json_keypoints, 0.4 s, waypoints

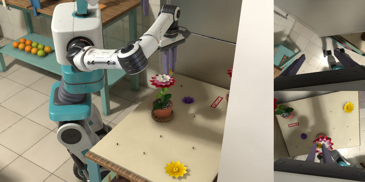R 415 -227 1080, 1 0 -100, -86 -51 -1, 23. L 378 287 1155, 0 0 -100, 0 -100 0, 128. Base. Camera 145 -1532 1890, 8 82 -57, 99 -12 -3
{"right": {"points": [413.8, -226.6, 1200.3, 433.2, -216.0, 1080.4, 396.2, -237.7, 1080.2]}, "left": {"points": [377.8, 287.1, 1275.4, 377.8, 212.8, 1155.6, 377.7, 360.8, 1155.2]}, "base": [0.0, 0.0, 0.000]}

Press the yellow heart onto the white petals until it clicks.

{"right": {"points": [403.0, -233.8, 1199.5, 417.2, -225.9, 1079.4, 388.4, -242.8, 1079.6]}, "left": {"points": [378.0, 287.2, 1275.3, 378.0, 213.0, 1155.4, 378.0, 361.0, 1155.2]}, "base": [-0.1, 0.0, 0.000]}
